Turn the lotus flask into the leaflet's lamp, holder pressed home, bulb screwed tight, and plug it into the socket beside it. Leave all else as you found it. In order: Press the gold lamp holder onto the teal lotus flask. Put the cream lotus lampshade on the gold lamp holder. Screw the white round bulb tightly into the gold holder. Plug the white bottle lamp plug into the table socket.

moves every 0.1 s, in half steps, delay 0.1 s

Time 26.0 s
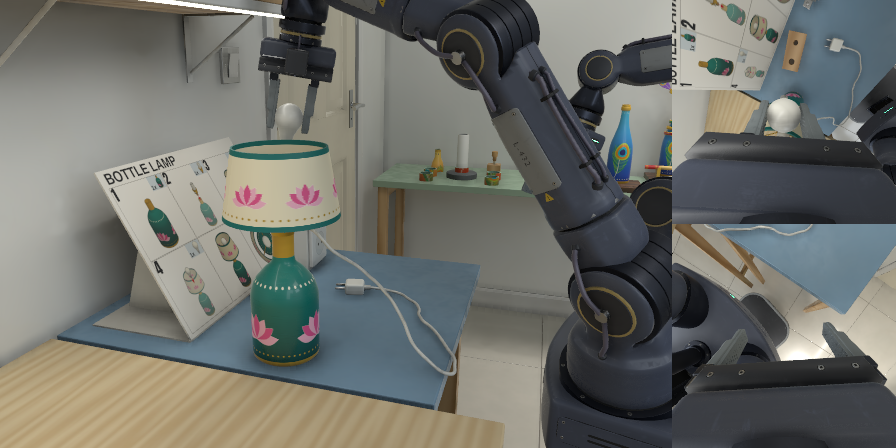C516 R590563513466593488468500595110e682493493 L477525486482598505598518504043e540495433

L503440415498504491500e496500483
L499474405493504482500e486504478
L496518410492504478500e484504469
L494548426492504478500
L496556450494504484500
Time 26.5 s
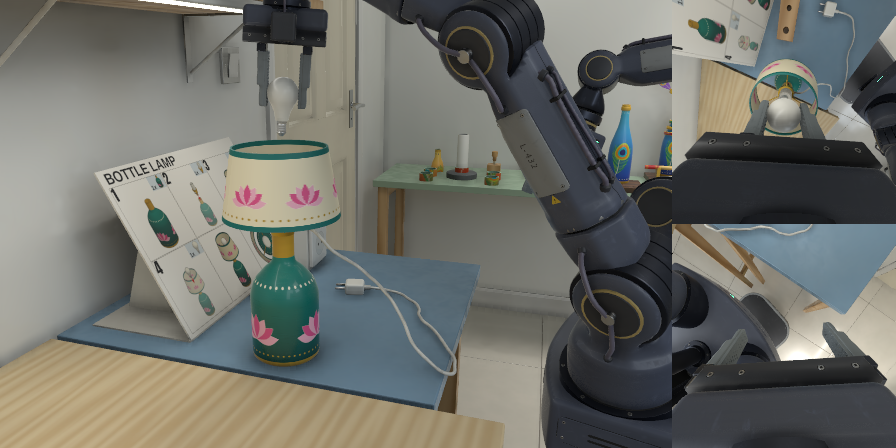C516 R590563513466593488468500595110e682493493 L477519464495600502600505500043e539495427

L499542474
L502522490
L503506497
hold
hold
L503514500
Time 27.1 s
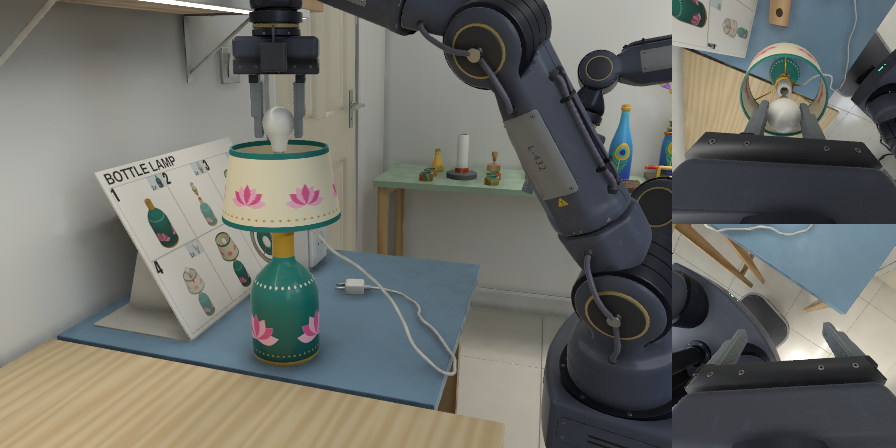C516 R590563513466593488468500595110e682493493 L476527459499600500600501498043e540495421

L503530500
L502532499
L502528499502500499500
L503524500
L503520500
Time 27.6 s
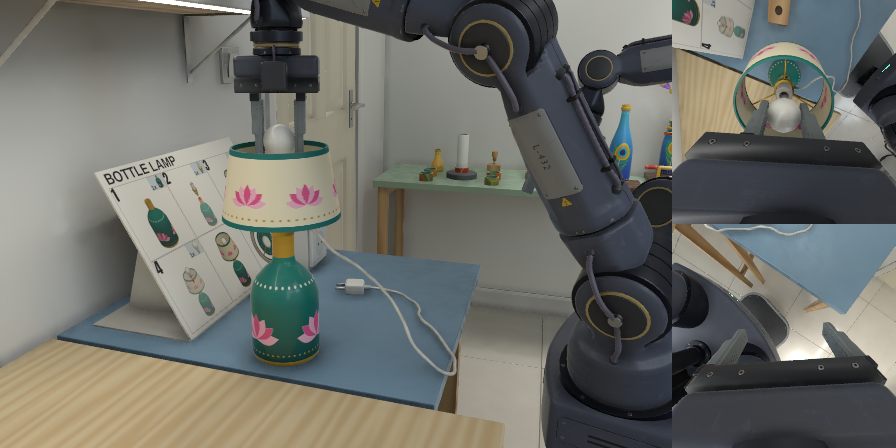C516 R590563513466593488468500595110e682493493 L476533459500600500600500498043e541494419

L503518500
L502518499
L502510499
hold
hold
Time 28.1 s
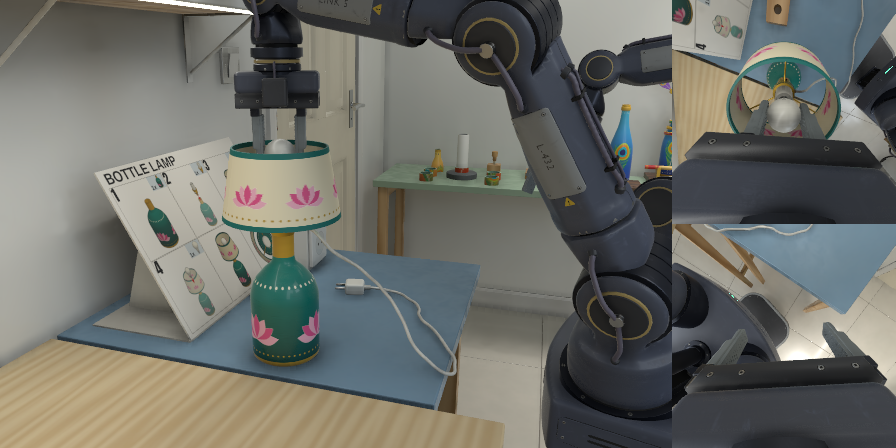C516 R590563513466593488468500595110e682493493 L476538459500600501600500498043e541493418

R493502501503492500460 L500506500500544500500
R486504502508482501460 L500506500500588500500
R477508504511474501460 L500504500500604500500
R473510505513468502500 L500504500500604500500
R470512505514464504460 L500504500500608500500
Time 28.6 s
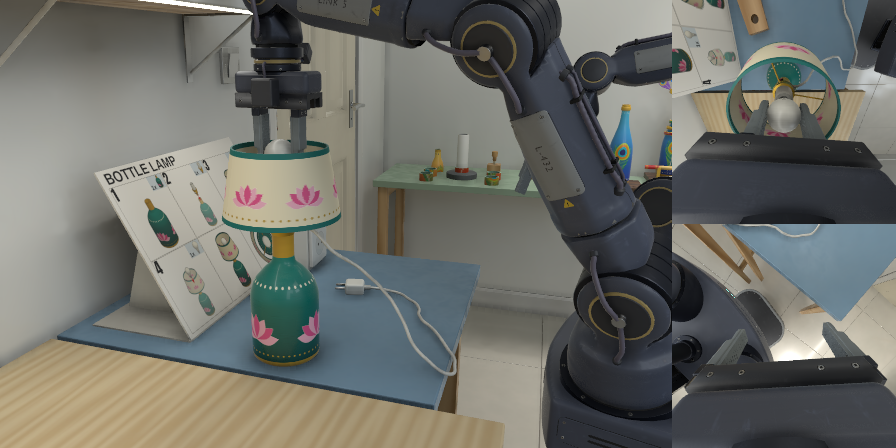C516 R587564514467594489457496590108e679491498 L476538459500600500587500450043e540494417

R467512505514464504461 L500504500500608500500
R467512505514464504500 L500504500500608500500
R467512505514464504500 L501504502500608500500
R469512503515466502500 L501504502501606502500
R467512505515464502500 L501504502501608502500
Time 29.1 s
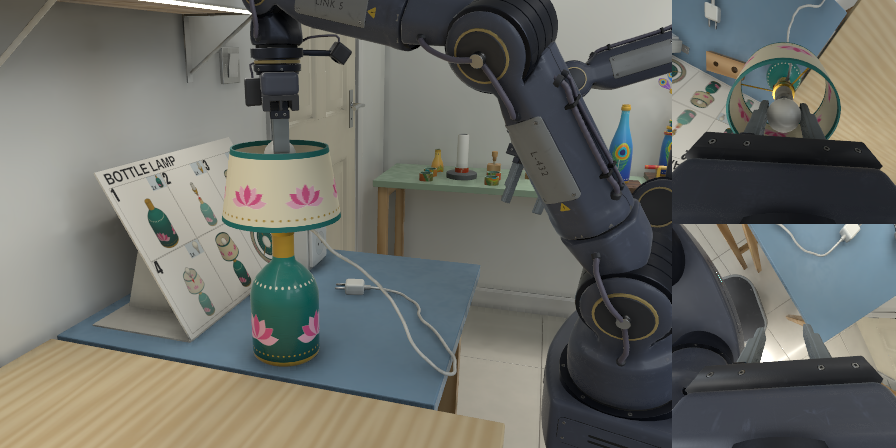C516 R578567515468594490430483570054e671488511 L476538458501600500505500400043e539495415

R467512505513464502500 L501504502500606500500e488510486
R464512505513464502500 L501504502500610500500
R466512503515466502500 L501504502502606499500
R466512503515464502500 L501504502502608499500
R466514503514464504500 L501502502502608499500
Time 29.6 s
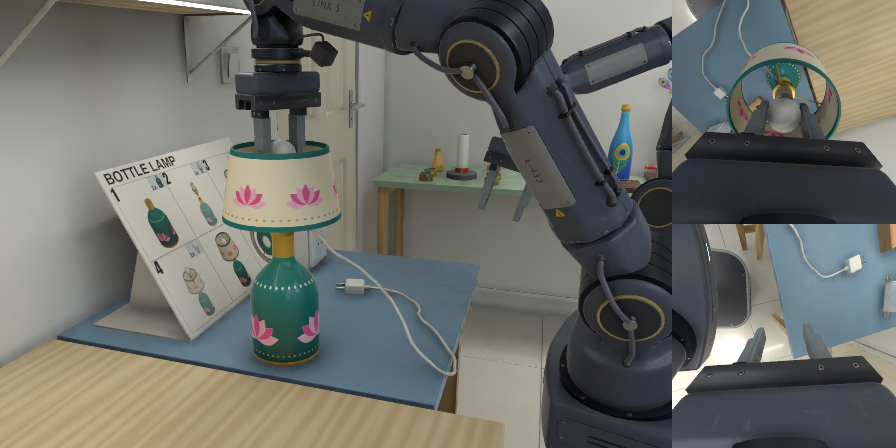C516 R568571517469595493412475540054e659487525 L476538458500600500419500441043e537497412

R464514505514464504500 L501502502502608499500
R466514503515464502500 L501502502502608499500
R463512503515464502500 L503502503502610499500
R463514503514464504500 L503502503500608500500
R462514502514464504500 L504502502502608499500
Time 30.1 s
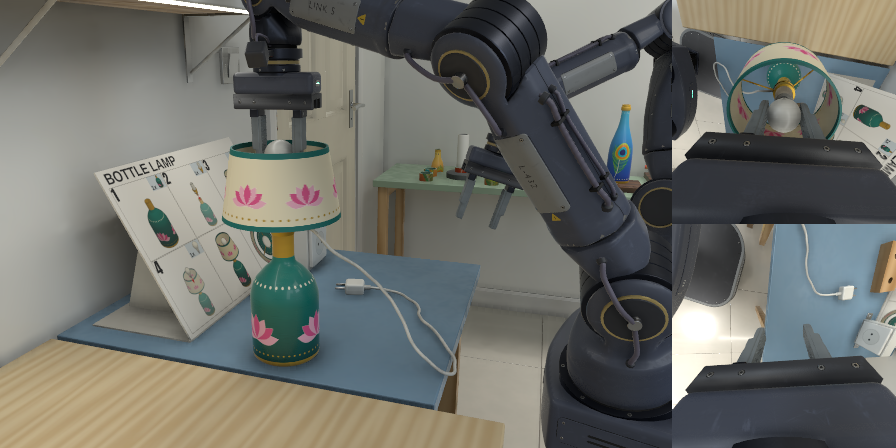C516 R558575518469595495405470504054e647489536 L476538458500600500406500535043e535498411

R463514503515464502500 L503502500502610499500
R463514500515464502500 L503502500502608499500
R463516500515464502500 L503502500502608499500e485514489
R462514502515464502500 L503502500500608500500
R462514502514466504500 L503502500500606500500
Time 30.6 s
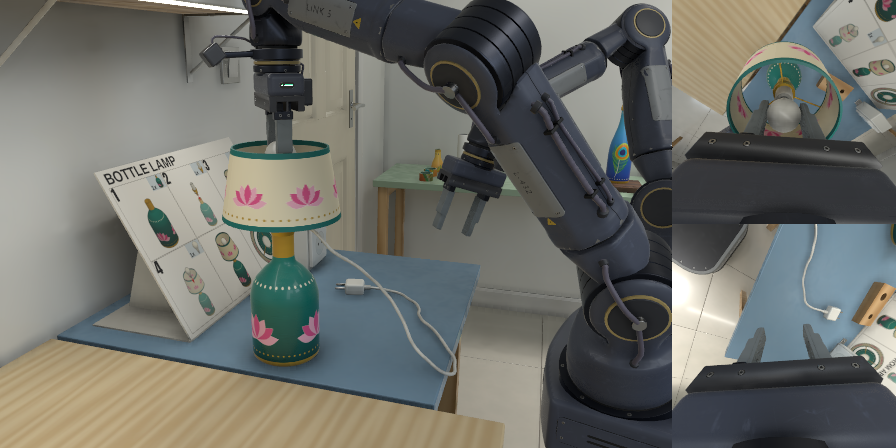C516 R547579518469595498411470467054e634493544 L476538458500600500479500598043e533500408

R460516500514464504500 L503502500502602499500
R459516499515464502500 L503500500502564499500
R457516500515464502500
R460516500515466502500
R459516499515466502500e455526515
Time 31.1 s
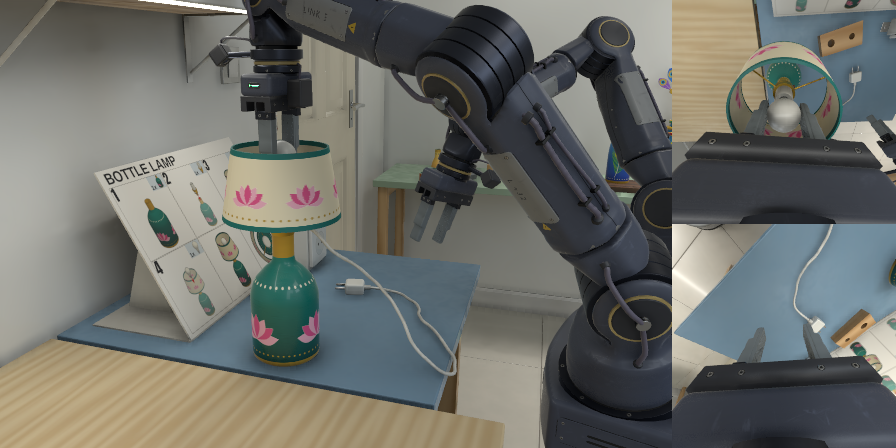C516 R536584518467594500428475436054e621498548 L476538458500600500545500589043e531502407

R459516499515464502500e455528515
R457516500514464504500e457526511
R455516497515464505500e456526507
R456518496517464504500
R456518496515464502500
